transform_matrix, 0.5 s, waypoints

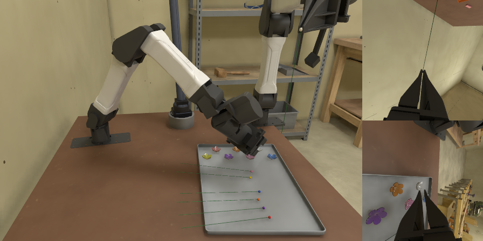R 257 162 48, -15 75 -64, -12 63 77, 9. L 474 109 401, 52 -85 -8, 85 52 2, 4. Camera 881 -198 449, -88 20 -43, 22 98 0
right matrix: -0.981 -0.124 -0.151 0.257 -0.195 0.631 0.751 0.162 0.003 0.766 -0.643 0.048; gripper: 0.009
left matrix: -0.027 0.854 0.520 0.474 0.077 0.520 -0.851 0.109 -0.997 0.017 -0.080 0.401; gripper: 0.004

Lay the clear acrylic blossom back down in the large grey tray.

right matrix: -0.982 -0.117 -0.146 0.260 -0.187 0.638 0.747 0.167 0.006 0.761 -0.648 0.019
left gripper: 0.000
